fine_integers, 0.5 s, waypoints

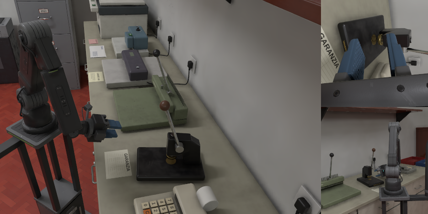R 313 107 155, 49 79 -37, 31 25 92, 34. Camera 838 -513 819, -39 73 -57, 86 50 5
31291,10659,15462,8186,22825,15997,3420

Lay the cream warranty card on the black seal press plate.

32782,7388,8238,9873,22465,12527,3420
